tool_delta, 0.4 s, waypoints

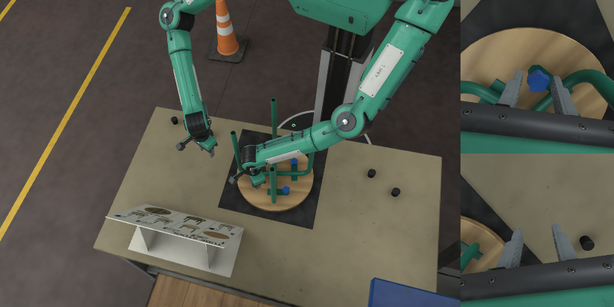R -250 1316 749, 1 100 0, -75 1 66, 43. L -66 1380 635, -2 100 3, -43 -4 90, 42. Base. Camera 1431, -10 87 48, 99 12 0

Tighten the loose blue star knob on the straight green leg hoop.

R500500500500500500500 L500500499500500397500 B500500500
